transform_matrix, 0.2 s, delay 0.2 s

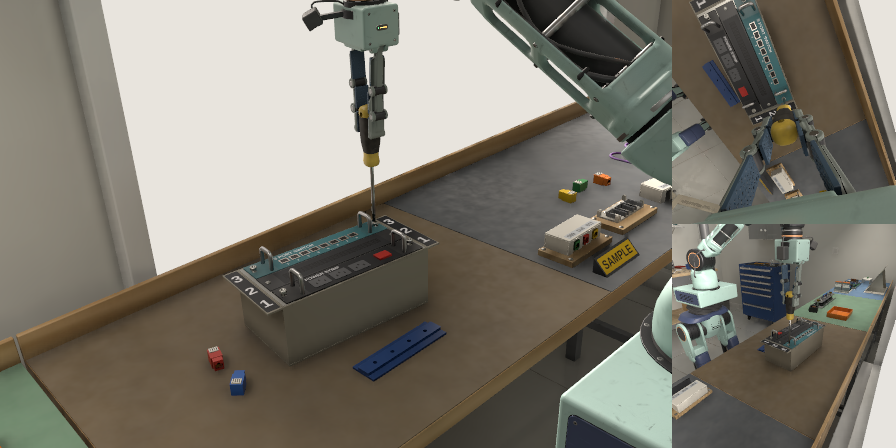R 638 -122 294, 1 1 -100, 98 -22 1, 31. Base. Camera -154 602 639, 70 -57 -44, -65 -76 -6
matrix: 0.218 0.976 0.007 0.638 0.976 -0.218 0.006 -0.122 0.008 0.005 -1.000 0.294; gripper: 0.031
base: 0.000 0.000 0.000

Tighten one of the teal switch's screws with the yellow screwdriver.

matrix: 0.917 0.398 -0.005 0.640 0.398 -0.917 0.007 -0.125 -0.002 -0.008 -1.000 0.288; gripper: 0.000
